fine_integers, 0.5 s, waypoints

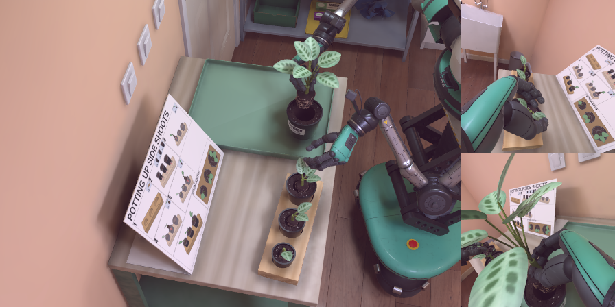R 525 -56 196, 2 83 -55, 100 2 6, 7, tips 15 35 125, 24 58 125, 6 58 125, -10 43 55, -22 42 51. L 561 182 187, 79 -21 -57, -25 -97 1, 25, tips 14 -26 124, 24 -67 125, 6 -67 125, -10 -40 65, -22 -39 59. Base. Camera 849 1100 1561, -4 -57 -82, -99 12 -3
52478,-5563,19598,-15979,-16816,-9235,745,1519,3532,12455,2358,5780,12512,608,5773,12530,-981,4318,5549,-2173,4194,5097,56105,18208,18701,26631,-3308,13873,2540,1442,-2649,12390,2352,-6691,12526,592,-6688,12534,-965,-4046,6549,-2156,-3861,5900,0,0,0

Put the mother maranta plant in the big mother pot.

52612,-3838,17540,-15974,-16819,-9240,0,1691,5483,11745,2148,4821,12218,525,4874,12063,-993,4347,5529,-2096,4107,5154,56090,18258,18688,26619,-3298,13902,2528,1441,-2659,12390,2350,-6695,12524,587,-6703,12541,-965,-4040,6488,-2137,-3862,5903,-15,-31,1
